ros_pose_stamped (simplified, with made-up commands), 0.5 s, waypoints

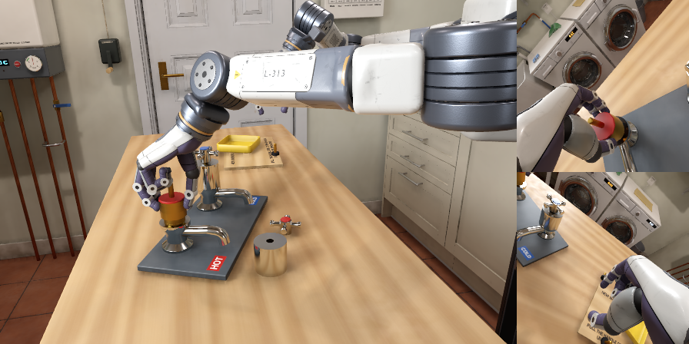R 543 5 172, 0 0 -100, 93 36 0, 25, tips 15 19 124, 15 75 126, 7 44 74, -10 40 66, -21 40 59. L 631 395 97, 0 0 -100, -99 -11 0, 35, tips 14 -21 124, 24 -71 125, 6 -71 125, -10 -41 57, -21 -40 52. Base. Camera 335 944 368, 24 -91 -35, -97 -24 -4
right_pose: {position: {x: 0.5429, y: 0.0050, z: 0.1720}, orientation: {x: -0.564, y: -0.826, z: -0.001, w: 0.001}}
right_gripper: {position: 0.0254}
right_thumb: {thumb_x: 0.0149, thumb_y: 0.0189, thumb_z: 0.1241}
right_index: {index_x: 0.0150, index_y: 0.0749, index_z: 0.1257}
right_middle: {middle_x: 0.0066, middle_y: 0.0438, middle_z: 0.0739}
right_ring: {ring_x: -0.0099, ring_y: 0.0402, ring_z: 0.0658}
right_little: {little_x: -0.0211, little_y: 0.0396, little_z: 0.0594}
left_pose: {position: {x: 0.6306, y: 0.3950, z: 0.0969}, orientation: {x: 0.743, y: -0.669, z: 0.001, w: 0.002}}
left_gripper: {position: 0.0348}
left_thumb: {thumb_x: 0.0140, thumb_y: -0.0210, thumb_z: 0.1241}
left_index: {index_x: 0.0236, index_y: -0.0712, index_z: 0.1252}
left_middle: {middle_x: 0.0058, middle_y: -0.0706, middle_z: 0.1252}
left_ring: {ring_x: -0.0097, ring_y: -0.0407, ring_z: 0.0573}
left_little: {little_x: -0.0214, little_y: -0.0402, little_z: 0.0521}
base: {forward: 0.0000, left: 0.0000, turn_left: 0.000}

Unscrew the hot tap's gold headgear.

right_pose: {position: {x: 0.5420, y: 0.0047, z: 0.1723}, orientation: {x: -0.566, y: -0.824, z: -0.002, w: 0.002}}
right_gripper: {position: 0.0264}
right_thumb: {thumb_x: 0.0146, thumb_y: 0.0188, thumb_z: 0.1243}
right_index: {index_x: 0.0150, index_y: 0.0747, index_z: 0.1257}
right_middle: {middle_x: 0.0066, middle_y: 0.0438, middle_z: 0.0738}
right_ring: {ring_x: -0.0099, ring_y: 0.0402, ring_z: 0.0656}
right_little: {little_x: -0.0216, little_y: 0.0396, little_z: 0.0587}
left_pose: {position: {x: 0.6311, y: 0.3940, z: 0.0976}, orientation: {x: 0.986, y: -0.166, z: 0.001, w: 0.004}}
left_gripper: {position: 0.0204}
left_thumb: {thumb_x: 0.0171, thumb_y: -0.0428, thumb_z: 0.1186}
left_index: {index_x: 0.0220, index_y: -0.0592, index_z: 0.1223}
left_middle: {middle_x: 0.0060, middle_y: -0.0597, middle_z: 0.1215}
left_ring: {ring_x: -0.0107, ring_y: -0.0423, ring_z: 0.0557}
left_little: {little_x: -0.0215, little_y: -0.0416, little_z: 0.0509}
base: {forward: 0.0000, left: 0.0001, turn_left: 0.000}
